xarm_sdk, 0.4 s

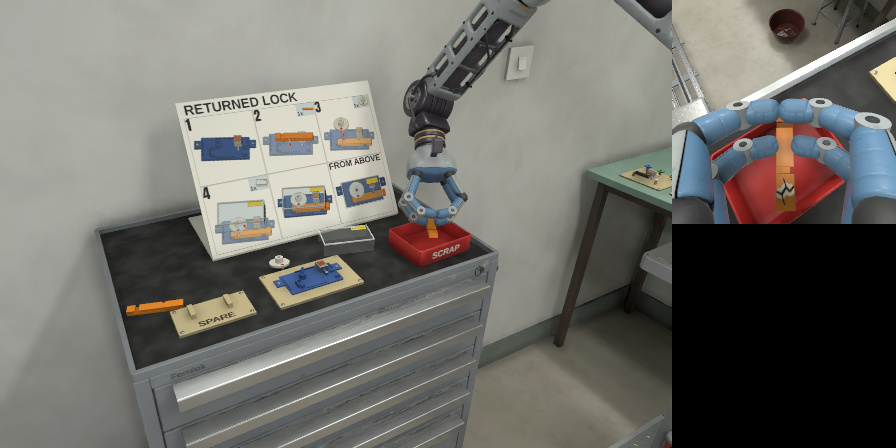R 501 -389 75, 34 62 -71, 87 -49 0, 0, tips 18 -10 128, 18 4 127, -18 13 131, -18 -13 131. Base. Camera 1058 246 525, -42 -77 -48, -88 48 1
arm.set_servo_cartesian([501.0, -388.5, 74.6, -179.9, -44.9, 60.6])
arm.set_gripper_position(0)
arm.move_thumb(18.4, -9.8, 128.0)
arm.move_index(18.4, 4.1, 127.0)
arm.move_middle(-18.4, 13.3, 131.0)
arm.move_ring(-18.4, -12.9, 131.3)
base.move(0.0, 0.0, 0.0)

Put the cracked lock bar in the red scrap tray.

arm.set_servo_cartesian([495.0, -389.5, 68.5, -179.7, -44.7, 60.8])
arm.move_thumb(18.4, -9.5, 127.3)
arm.move_index(18.4, 2.9, 126.3)
arm.move_middle(-18.4, 3.4, 125.9)
arm.move_ring(-18.4, -3.0, 126.3)
